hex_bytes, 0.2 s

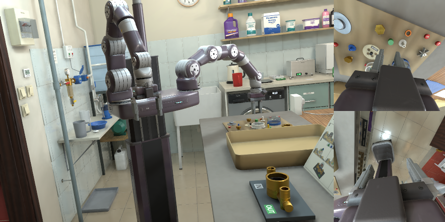R -106 261 1255, 0 100 0, -89 0 -45, 94. L 523 454 1931, 0 100 -1, 99 1 13, 32. Base. Camera 1394, -2 20 98, 99 11 0

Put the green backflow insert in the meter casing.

80080080080080080000087883488F8057FE7E7A94800800800
